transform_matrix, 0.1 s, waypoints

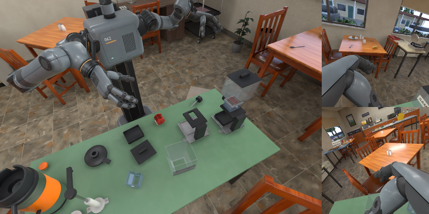R 583 -145 487, 29 76 -58, 91 -41 -9, 96, tips 17 -9 123, 29 103 124, 6 104 125, -13 41 67. L 386 448 450, 74 -8 -67, -12 -99 -1, 96, tips 17 13 122, 29 -106 123, 6 -107 125, -18 -107 121. Base. Camera 974 -253 840, -57 32 -76, 55 83 -7
right matrix: 0.306 0.906 0.292 0.583 0.503 -0.415 0.759 -0.145 0.809 -0.085 -0.582 0.487; gripper: 0.096; thumb: 0.017 -0.009 0.123; index: 0.029 0.103 0.124; middle: 0.006 0.104 0.125; ring: -0.013 0.041 0.067
left matrix: 0.667 -0.118 0.736 0.386 -0.086 -0.993 -0.081 0.448 0.740 -0.009 -0.672 0.450; gripper: 0.096; thumb: 0.017 0.013 0.122; index: 0.029 -0.106 0.123; middle: 0.006 -0.107 0.125; ring: -0.018 -0.107 0.121
base: 0.000 0.000 0.000

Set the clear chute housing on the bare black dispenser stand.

right matrix: 0.417 0.871 0.259 0.591 0.345 -0.415 0.842 -0.151 0.841 -0.262 -0.474 0.467; gripper: 0.085; thumb: 0.017 0.001 0.125; index: 0.028 0.096 0.126; middle: 0.006 0.097 0.125; ring: -0.013 0.041 0.066
base: 0.000 0.000 0.001
